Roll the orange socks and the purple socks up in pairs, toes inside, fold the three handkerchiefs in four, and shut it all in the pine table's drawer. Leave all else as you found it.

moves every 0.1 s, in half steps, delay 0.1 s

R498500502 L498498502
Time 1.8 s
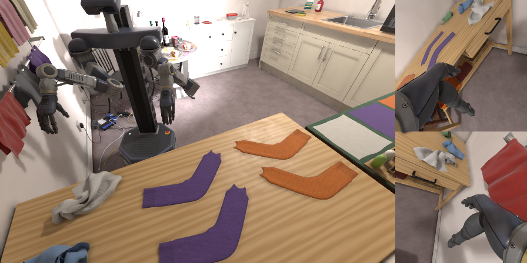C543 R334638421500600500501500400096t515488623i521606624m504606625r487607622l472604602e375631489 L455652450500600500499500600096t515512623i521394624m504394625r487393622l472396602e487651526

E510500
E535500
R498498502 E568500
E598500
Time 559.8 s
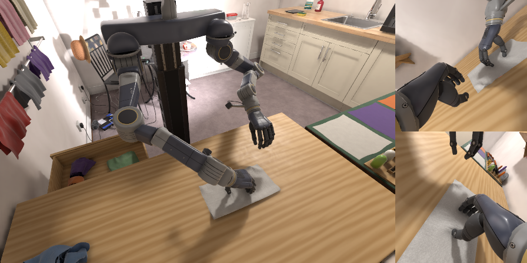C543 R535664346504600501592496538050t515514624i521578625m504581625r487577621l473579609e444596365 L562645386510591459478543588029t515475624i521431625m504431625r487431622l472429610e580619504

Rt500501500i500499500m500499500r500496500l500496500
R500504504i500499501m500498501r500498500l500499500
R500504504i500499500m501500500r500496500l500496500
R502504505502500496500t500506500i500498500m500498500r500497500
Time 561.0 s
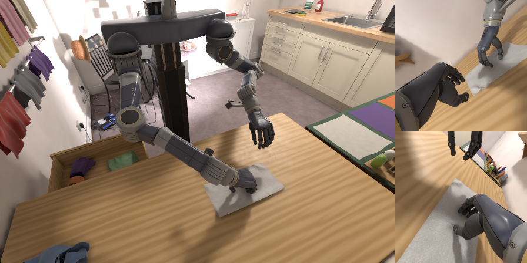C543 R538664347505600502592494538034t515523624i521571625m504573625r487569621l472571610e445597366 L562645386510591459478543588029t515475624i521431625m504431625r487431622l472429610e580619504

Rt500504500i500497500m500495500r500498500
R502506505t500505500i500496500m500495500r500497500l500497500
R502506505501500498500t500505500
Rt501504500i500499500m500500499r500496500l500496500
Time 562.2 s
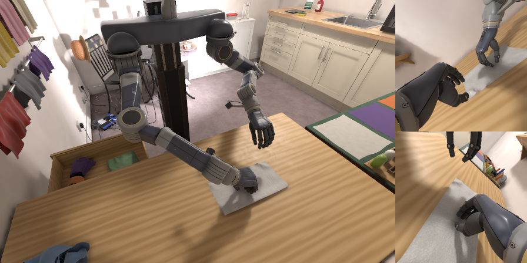C543 R540664348507600503592492538013t514531624i521560625m504559625r487560621l472562610e446598366 L562645386510590459478543588029t515475624i521431625m504431625r487431622l472429610e580619504

R502506505t500504500
R502504505501500498500t500504500i500495500m500495500r500495500l501495500
R502504505t500504500i500495500l501494500
Ri500495500m500495500r500495500l500494500
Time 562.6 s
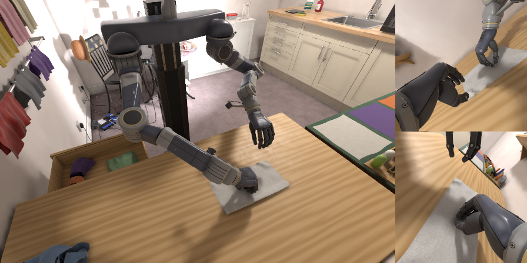C543 R540664348508600503592492538005t514535624i521556625m504556625r487556621l472558610e447598366 L562645386510591459478543588029t515475624i521431625m504431625r487431622l472429610e580619504

R500504504t500503500i500495499m500495500r500495500l500494499
Rt500503500i500495499m500495500r500495500l500495499
Rt500503501i500496499m500495500r500495500
Rt501504500r500497500
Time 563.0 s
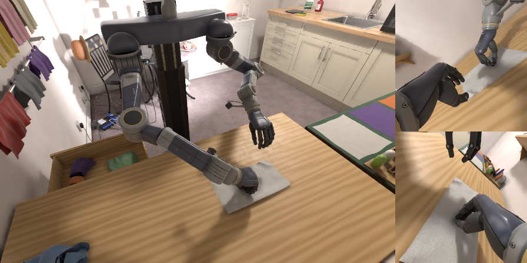C543 R541665348508600503592492538000t514539624i521550625m504549625r487550622l472550609e447598367 L562645386510591459478543588029t515475624i521431625m504431625r487431622l472429610e580619504

Rt501505500
Rt501507499
hold
Rt501507499i500498499
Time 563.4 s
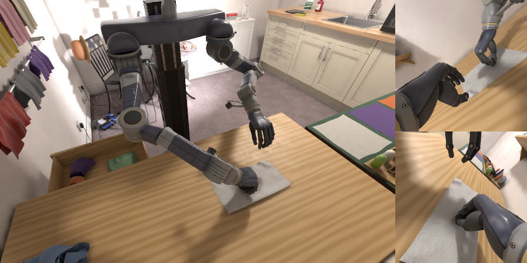C543 R541664348508600503592492538000t514540625i521550625m504548626r487547622l472549609e447598366 L562645386510590459478543588029t515475624i521431625m504431625r487431622l472429610e580619504

Rt501505498
R499498502t501503498i499499499m500500499r500502500l500502501
R498492504t501501499i499500500m500502499r500504500l500504501
R498486504t500495499i500507500m500506498r500510500l501507500
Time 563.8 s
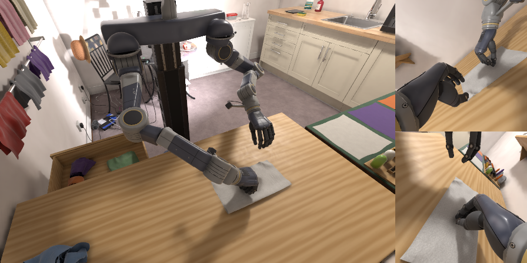C543 R541664348508600503592492538000t515541625i521551625m503548626r487548622l472550609e447598366 L562646386510591459478542588029t515475624i521431625m504431625r487431622l472429610e580620504

R497482501501500498500t500499500i500502500m500506500r500506500l500505500
R497486501500500500500t500492500i500510500m501511500r500510500l498510500
R499494502t500497500i500503500m501505501r500504500l500505500
R501498503499500502500t500491500i500509500m500509500r500509500l499509500
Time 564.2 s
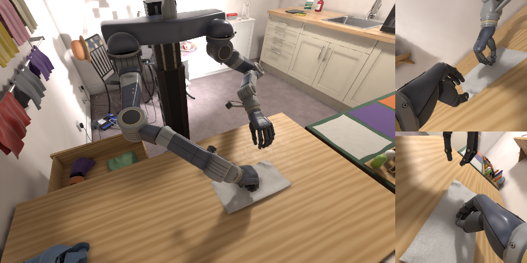C543 R541662348508600503592491538003t515538624i521556626m504555625r487556621l472557609e446597366 L562645386510591459478543588029t515475624i521431625m504431625r487431622l472429610e580619504

R503500503t500498500i500502500m500502500r500503500l501503500
R504498506499500502500t500492500i500508500m500508500r500509500l500508500
R504498506499500502500t500498500i500502500m500502500r500502500l501503500
R505498504499500502500t500491500i500508500m500509500r500508500l500509500
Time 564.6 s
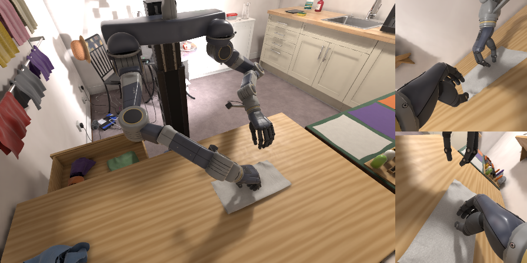C543 R542662349507600503592493538016t515531624i521563626m504562625r487563622l472565609e447596366 L562645386510591459478542588029t515475624i521431625m504431625r487431622l472429610e580619504

R505498504499500502500t501498500i500501500m500502500r500501500l500502500
R507498505499500502500t501491500i500508500m500508500r500508500l500508500
R507498505498500504500t500498500i500502500m500501500r500502500l500501500
R508498508t500491500i500509500m500508500r500509500l500508500e516490503
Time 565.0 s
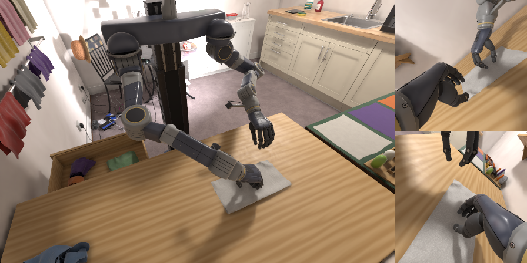C543 R544662350505600502592495538029t515525624i521569626m504569625r487569622l472572610e450596367 L562645386510591459478542588029t515475624i521431625m504431625r487431622l472429610e580619504

R506498507t500498500i500502500m500502500r500502500l500502500
R507498505499500502500t500492500i500508500m500509500r500508500l500509500
R507498505t500498500i500501500m500502500r500501500l500502500
R507498505497500501500t500491500i500508500m500508500r500508500l501506500
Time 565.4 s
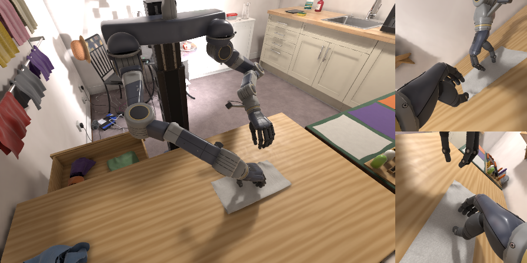C543 R546661351503600502592497538042t515519625i521575626m504575625r487576622l472578610e453594367 L562645386510591459478543588029t515475624i521431625m504431625r487431622l472429610e580619504

R507498505497500501500t500498500i500502500m500501500r500502500l500501499
R506498507499500502500t500491500i500509500m500508500r500509500l501506500
R504498506499500502500m500506500
R501500503
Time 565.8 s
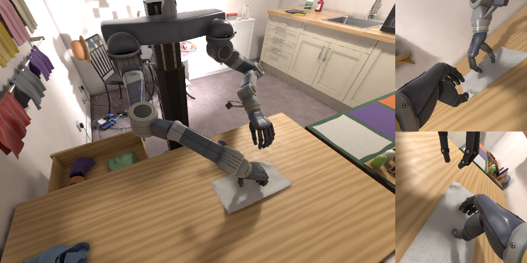C543 R548661351501600501592498538054t515512625i521582626m504581625r487582622l472583609e455594368 L562645386510591459478542588029t515475624i521431625m504431625r487431622l472429610e580619504

R497504501l500503499
R497508501
R497512501
R498512504
